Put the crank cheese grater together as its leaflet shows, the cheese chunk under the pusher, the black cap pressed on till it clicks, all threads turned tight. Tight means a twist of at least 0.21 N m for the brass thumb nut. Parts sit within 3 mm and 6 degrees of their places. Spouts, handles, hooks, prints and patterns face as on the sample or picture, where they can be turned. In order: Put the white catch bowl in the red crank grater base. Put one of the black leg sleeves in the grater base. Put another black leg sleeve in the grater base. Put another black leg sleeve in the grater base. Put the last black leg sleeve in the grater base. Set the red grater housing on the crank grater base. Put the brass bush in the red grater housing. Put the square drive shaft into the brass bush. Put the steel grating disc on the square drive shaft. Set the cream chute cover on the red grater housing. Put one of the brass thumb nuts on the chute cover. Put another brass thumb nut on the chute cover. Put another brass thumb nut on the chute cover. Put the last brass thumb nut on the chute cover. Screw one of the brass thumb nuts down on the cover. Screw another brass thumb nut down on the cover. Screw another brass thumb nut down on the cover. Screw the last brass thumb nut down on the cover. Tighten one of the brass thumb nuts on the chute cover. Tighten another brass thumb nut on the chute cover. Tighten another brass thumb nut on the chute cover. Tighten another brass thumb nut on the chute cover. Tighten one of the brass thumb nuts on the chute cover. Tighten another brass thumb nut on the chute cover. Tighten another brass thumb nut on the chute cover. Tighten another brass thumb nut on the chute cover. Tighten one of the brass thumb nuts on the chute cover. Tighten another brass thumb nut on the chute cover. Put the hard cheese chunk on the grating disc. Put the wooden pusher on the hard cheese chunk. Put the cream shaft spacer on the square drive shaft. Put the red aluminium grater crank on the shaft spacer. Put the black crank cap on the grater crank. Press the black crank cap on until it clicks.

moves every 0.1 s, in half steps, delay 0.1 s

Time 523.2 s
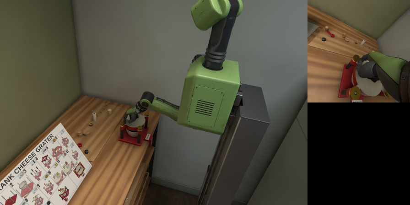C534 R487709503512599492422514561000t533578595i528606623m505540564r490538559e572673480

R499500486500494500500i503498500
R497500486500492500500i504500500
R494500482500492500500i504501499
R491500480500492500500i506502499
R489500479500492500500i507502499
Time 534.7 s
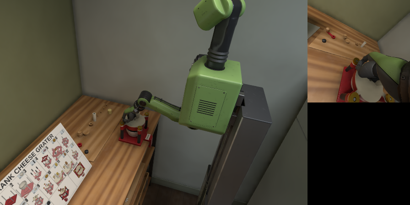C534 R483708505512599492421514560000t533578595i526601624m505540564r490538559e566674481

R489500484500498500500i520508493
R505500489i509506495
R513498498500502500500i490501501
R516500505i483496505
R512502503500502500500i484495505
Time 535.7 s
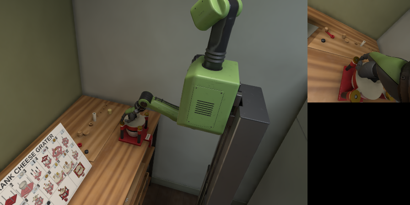C534 R485708504511599492422514562000t533578595i528617618m505540564r490538559e570673481

R507500488500496500500i500493503
R504500486501494498500
R501500487500494500500i501497501
R499500486500494500500i504498500
R498500487500494500500i502500500
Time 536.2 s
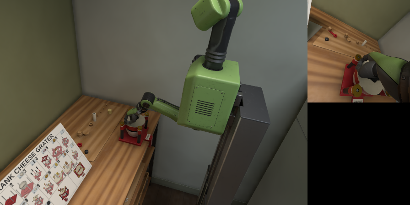C534 R487709501512599492420514559000t533578595i525605623m505540564r490538559e573673479

R495500490500494500500i503501500
R492500490500494500500i503502499
R488500493500494500500i503502499
R487500494i503504499
R486500496500496500500i503505499
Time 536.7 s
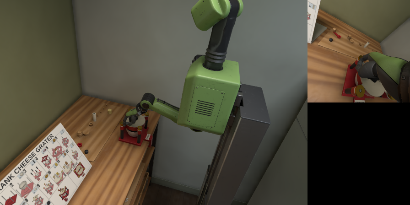C534 R486709499512599493417514554000t533578595i527602624m505540564r490538559e571674477

R485500498
R481500500500498500500i503508497
R480500502i503511496
R481500505
R481500507i503515495
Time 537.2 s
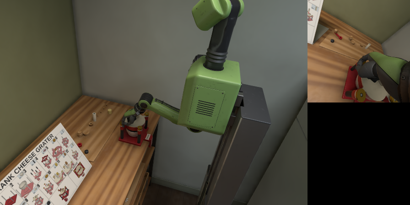C534 R484709498513599493416515553000t533578595i528597625m505540564r490538559e568674476

R479500511i503517494
R480500513500504500500i502519494
R485502517500506500500i501516494
R492500516500506500500i498514494
R501500514500506500500i498500500
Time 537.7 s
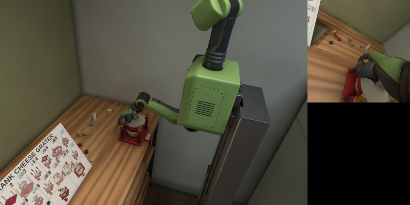C534 R480709500512599493417514554000t533578595i531616619m505540564r490538559e565674478

R503498511500506500500i498494503
R502498508i498491504
R500500504500502500500i499497501
Ri499496502
Ri498497502
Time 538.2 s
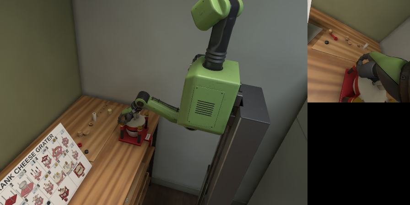C534 R480709503512599492419514557000t533578595i530613620m505540564r490538559e565674479

Ri498496502
hold
hold
R505500503500502500500i498495502
R509500505i498494502
